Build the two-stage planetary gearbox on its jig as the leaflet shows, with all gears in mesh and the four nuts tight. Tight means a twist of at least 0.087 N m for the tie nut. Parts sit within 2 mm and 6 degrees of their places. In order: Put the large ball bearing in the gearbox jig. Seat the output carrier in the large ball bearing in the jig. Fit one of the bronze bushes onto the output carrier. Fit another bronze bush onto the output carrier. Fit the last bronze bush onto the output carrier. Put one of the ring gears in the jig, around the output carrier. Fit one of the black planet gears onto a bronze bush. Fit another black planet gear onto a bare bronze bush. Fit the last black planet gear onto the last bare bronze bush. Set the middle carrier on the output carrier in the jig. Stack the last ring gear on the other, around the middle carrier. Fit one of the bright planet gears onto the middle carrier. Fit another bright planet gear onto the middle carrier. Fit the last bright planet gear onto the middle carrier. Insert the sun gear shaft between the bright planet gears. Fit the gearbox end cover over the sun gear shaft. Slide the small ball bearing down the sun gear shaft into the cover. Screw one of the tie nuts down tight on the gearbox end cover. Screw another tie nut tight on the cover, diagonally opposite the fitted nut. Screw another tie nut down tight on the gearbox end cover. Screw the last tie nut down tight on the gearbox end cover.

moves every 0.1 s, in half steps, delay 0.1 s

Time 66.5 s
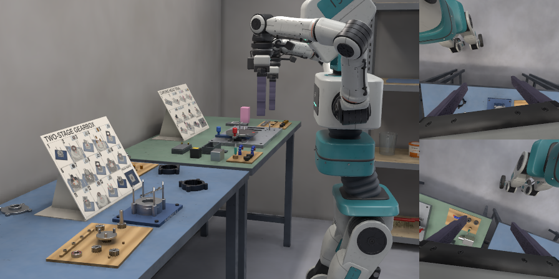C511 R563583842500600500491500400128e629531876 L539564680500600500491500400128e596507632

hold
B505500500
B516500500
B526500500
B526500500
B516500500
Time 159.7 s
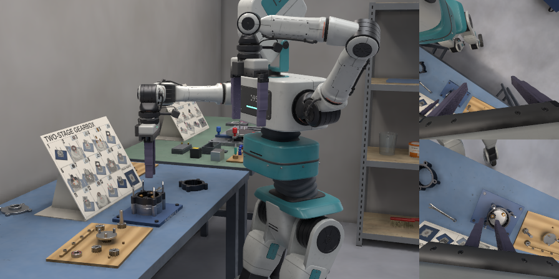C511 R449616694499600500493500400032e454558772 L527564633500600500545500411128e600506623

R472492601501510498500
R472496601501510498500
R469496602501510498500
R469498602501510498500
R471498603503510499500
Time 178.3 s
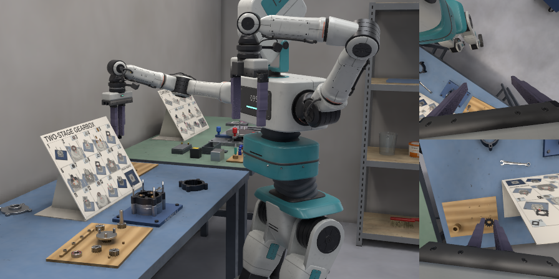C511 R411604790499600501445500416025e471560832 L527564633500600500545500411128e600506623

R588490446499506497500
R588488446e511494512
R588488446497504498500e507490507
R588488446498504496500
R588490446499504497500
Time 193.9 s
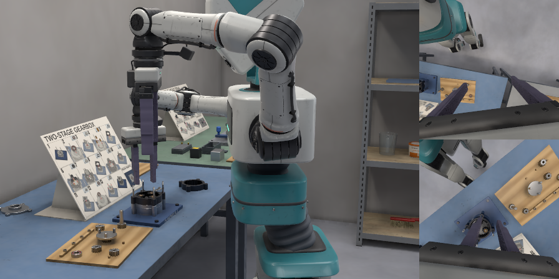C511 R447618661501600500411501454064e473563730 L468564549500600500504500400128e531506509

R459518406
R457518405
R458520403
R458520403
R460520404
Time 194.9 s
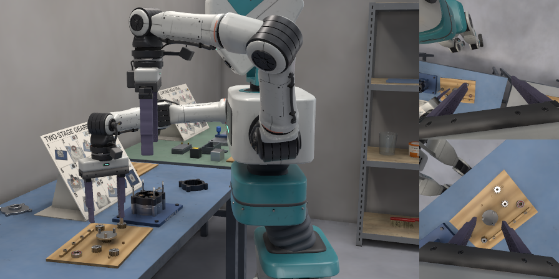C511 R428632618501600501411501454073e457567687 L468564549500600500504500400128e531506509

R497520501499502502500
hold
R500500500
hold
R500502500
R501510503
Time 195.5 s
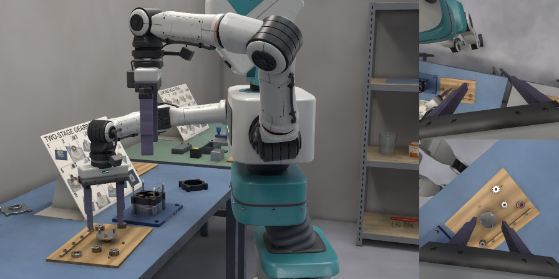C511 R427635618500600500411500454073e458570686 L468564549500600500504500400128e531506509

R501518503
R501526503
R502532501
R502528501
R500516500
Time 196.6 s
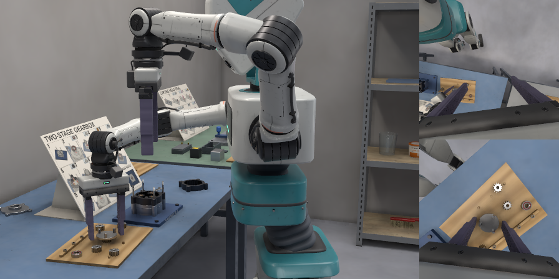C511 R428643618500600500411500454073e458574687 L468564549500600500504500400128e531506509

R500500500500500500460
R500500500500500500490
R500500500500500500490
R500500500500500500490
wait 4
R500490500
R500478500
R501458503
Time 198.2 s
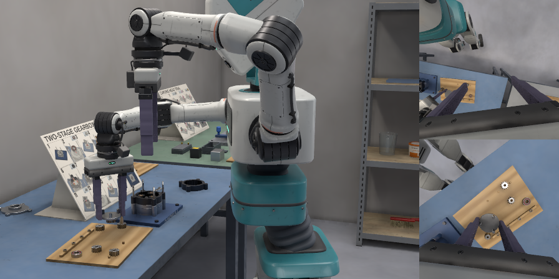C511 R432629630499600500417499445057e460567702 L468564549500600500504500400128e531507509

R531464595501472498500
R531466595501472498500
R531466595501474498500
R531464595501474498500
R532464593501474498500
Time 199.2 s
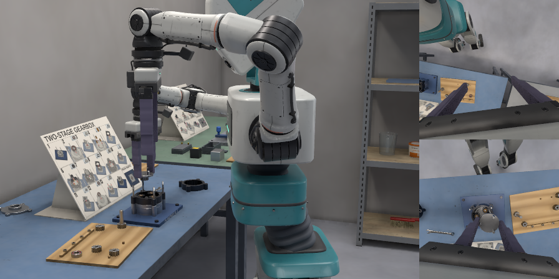C511 R448614677499600499452499412057e485562742 L468564549500600500504500400128e531507509

R502558508
R499536502
R500516500
hold
hold
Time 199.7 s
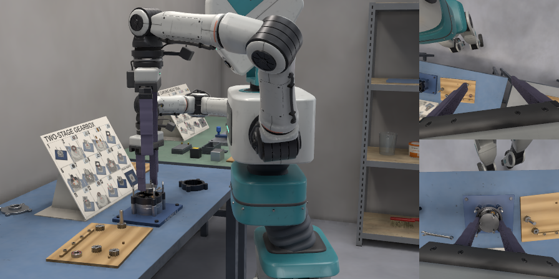C511 R450626681500600500455500411057e488567745 L468564549500600500504500400128e531506509

hold
R500502500
R499506502
R500508500
R500506500
R500506500
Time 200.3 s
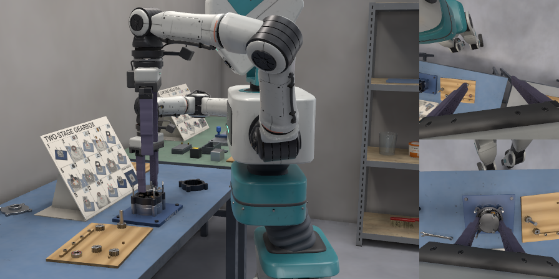C511 R449627681500600500454500411057e489567745 L468564549500600500504500400128e531506509

R500506500
R500504500
hold
hold
R500504500
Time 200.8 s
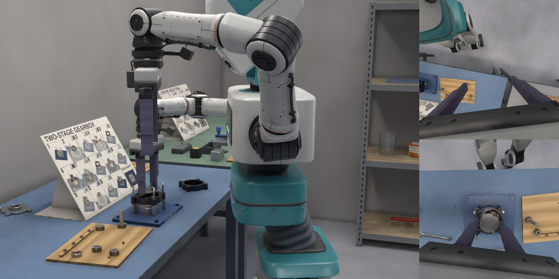C511 R449629681500600500454500411057e489568745 L468564549500600500504500400128e531506509

R500508500500498500500
R500510500
R500510500500498500510
R500506500500498500508
Re498490499
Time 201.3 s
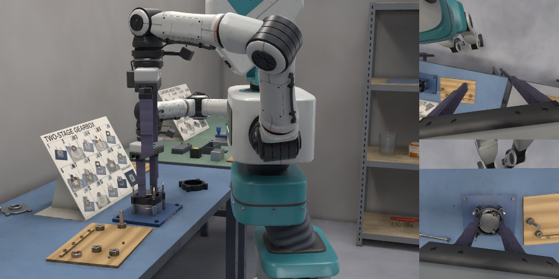C511 R449631681500600500456500410057e489569745 L468564549500600500504500400128e531506509

hold
hold
hold
hold
hold
hold
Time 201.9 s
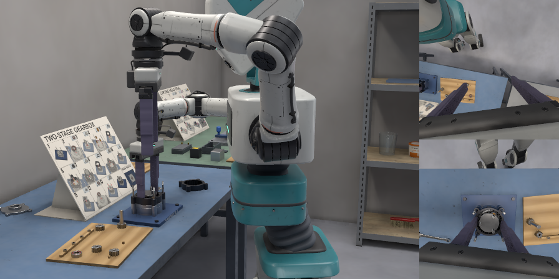C511 R449631681500600500456500410065e489567745 L468564549500600500504500400128e531507509

hold
hold
R500488500
R500472500
R502448504
R507432514500502500500
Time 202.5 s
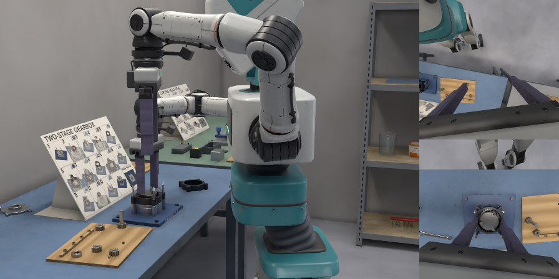C511 R450625682500600500456500410065e489565745 L468564549500600500504500400128e531507509

R519446544500510500500
R530474575500520500540
R536498591501524498500
R537512593501522498500
R540518593500522500500
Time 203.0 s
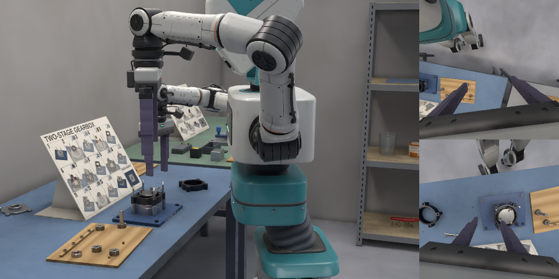C511 R458619701500600500442500419066e508563756 L468564549500600500504500400128e531507509

R540518593500522500500
R538518595501522498500
R537518593501522498500
R537518593500522500500
R537518593502522501500
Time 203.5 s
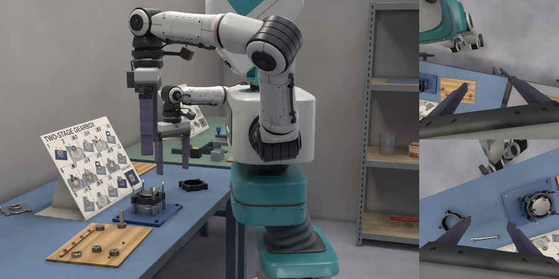C511 R467623724500600499427499431105e531561760 L468564549500600500504500400128e531507509

R540518593503524499500
R538518592501524498500e569492493
R537518593500522500500e561498490
R536520591500520500500
R529536572503516499500
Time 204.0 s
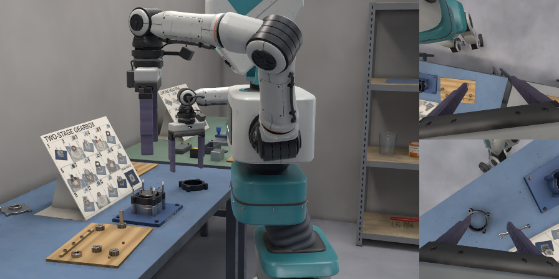C511 R478628750499600499414499448105e552558758 L468564549500600500504500400128e531506509

R520548549503512499500
R510544525
R503532509
R500516500
R498504499500502500500
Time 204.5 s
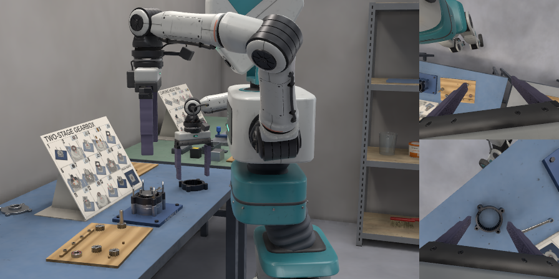C511 R482638759500600500411500455105e556557757 L468564549500600500504500400128e531506508

hold
hold
R501510498
R501520498
R501528498
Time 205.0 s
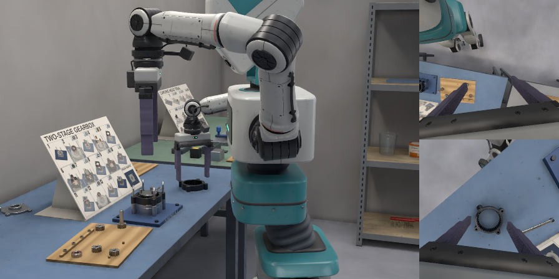C511 R482641758500600500411500455105e556557757 L468564549500600500504500400128e531506508

R500532500
R500528500
R500516500
R500506500
hold
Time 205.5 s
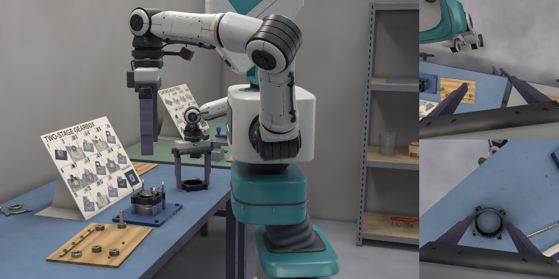C511 R482646758500600500411500455105e554557758 L468564549500600500504500400128e531506508

hold
R500500500500500500460
R500500500500500500460
R500500500500500500460
hold
R500500500500500500460
R500500500500500500490
R500500500500500500490
R500500500500500500490
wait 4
R500490500
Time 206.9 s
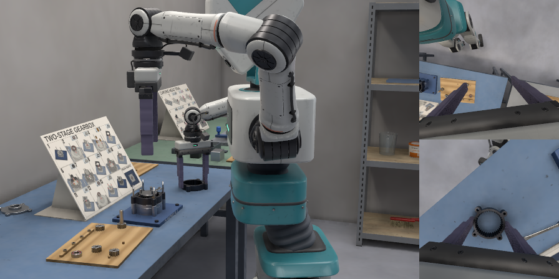C511 R482647759500600500411500455088e554557758 L468564549500600500504500400128e531506508

R498478499
R496456495e511506498
R494440484501498503500
R484440456500488500500
R470450425500476500500
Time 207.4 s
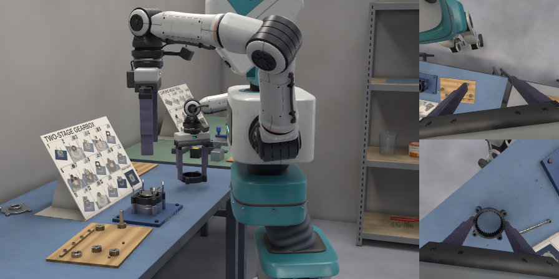C511 R481635754500600500412500452088e555557758 L469564549500600500504500400128e531506509

R461460410500472500500
R460464407500472500500
R463464407498472499500
R463464407498472499500
R462464405499472502500
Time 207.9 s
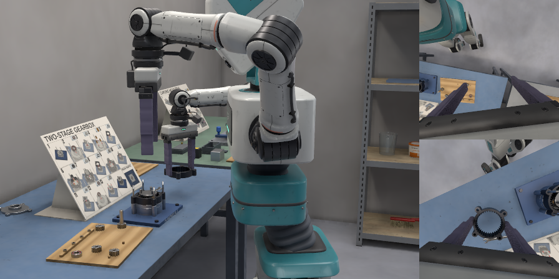C511 R470625729500600500428501430088e538560760 L468564549500600500504500400128e531506509

R462464405499472502500
R462464408500474500500
R462464408500474500500e398504481
R463464407497472501500e396498473
R463464407497472501500e397494464
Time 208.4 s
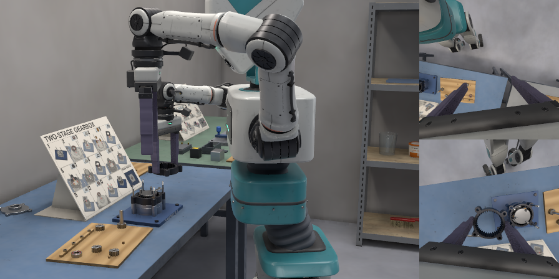C511 R459616703500600500449500414088e510562756 L468564549500600500504500400128e531506508

R462464408500472500500e399492453 Le500504500
R463468411500474500500e405490447
R472498426499478502500
R479526445499484502500
R489534473
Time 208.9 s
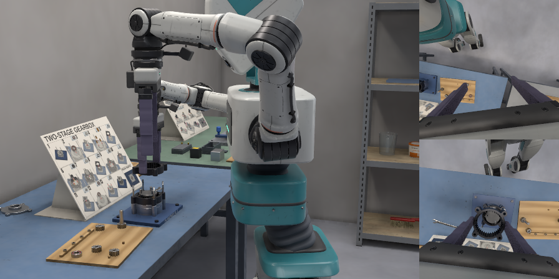C511 R451613683500600501468501405088e490561746 L468564549500600500504500400128e531506509

R497528493
R500516500
hold
hold
hold
R500500500
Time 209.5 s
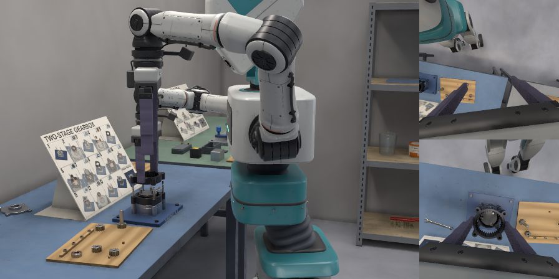C511 R449618681500600500470500405088e488563744 L468564549500600500504500400128e531506508

R500504500
R502506501
R500504500
R500504500
R500504500
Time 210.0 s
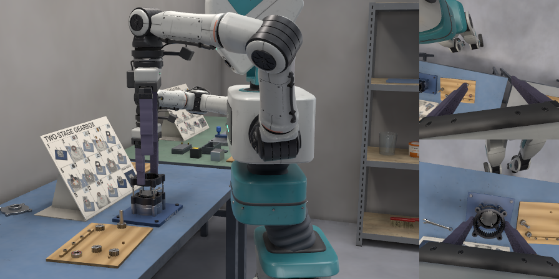C511 R449620681500600500469500405088e488564745 L468564549500600500504500400128e531506508

R500502500
hold
R500498500
hold
R500500500
R500508500
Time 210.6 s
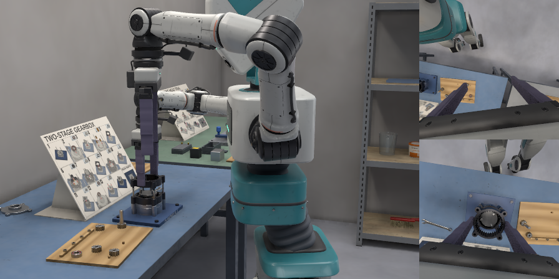C511 R450621681500600500470500405088e488564745 L468564549500600500504500400128e531506508

R500518500
R500528500
R500534500
R500526500
R500518500499498502510
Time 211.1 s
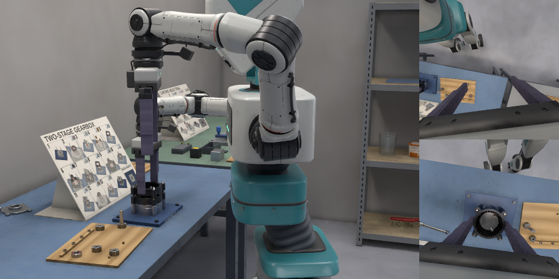C511 R450628681500600500469500405088e488567745 L468564549500600500504500400128e531506508

hold
R500502500500500500500
hold
hold
hold
R500488500
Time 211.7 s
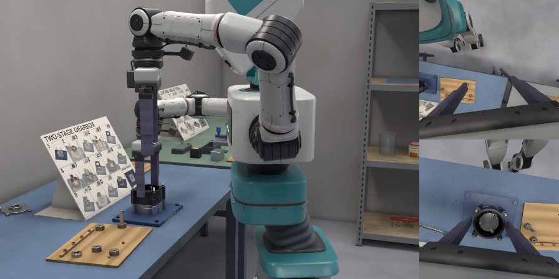C511 R449630681500600500470500405098e489568745 L468564549500600500504500400128e531506508

R500472500
R498450496
R493434488500498500500
R479446470501488498500
R464468450501476498460e447482453
